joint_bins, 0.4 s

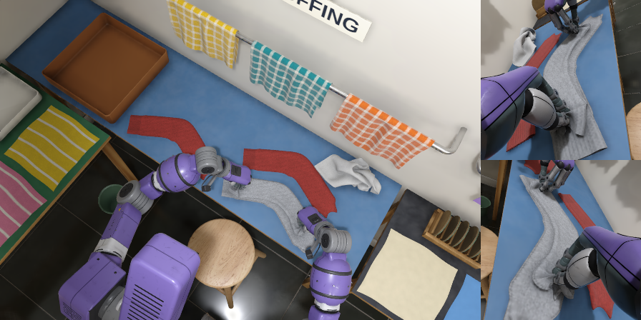R joints 106 43 -48 80 88 -80 -32, 631 -195 805, 0 0 -100, 50 87 0, 0, tips 14 41 125, 21 53 126, 3 51 126, -13 47 122. L joints 101 26 -42 87 70 -84 -15, 622 65 806, 0 0 -100, -52 85 0, 0, tips 15 -39 125, 22 -53 126, 6 -51 127, -13 -47 122. Torso joints 217. Base. Camera 283 -156 2126, 30 19 -93, 57 -82 1

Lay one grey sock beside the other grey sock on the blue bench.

123 135 130 137 130 129 130 1 128 128 128 128 128 128 128 128 128 128 128 128 125 132 130 133 130 127 128 0 128 128 128 128 128 128 128 128 128 128 128 128 128 128 128 128
